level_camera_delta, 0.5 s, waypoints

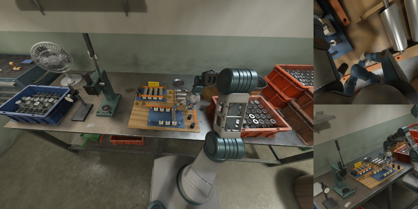R 261 677 536, -9 100 -1, 97 9 22, 84, tips 0 -126 135, 15 0 156, 0 -24 99, -15 0 156. Base. Head 4 50. Camera 1543, 0 77 64, 100 0 0

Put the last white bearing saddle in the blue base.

R499480500500500500499t500500500i486500495m500500501r514500494 B500500500
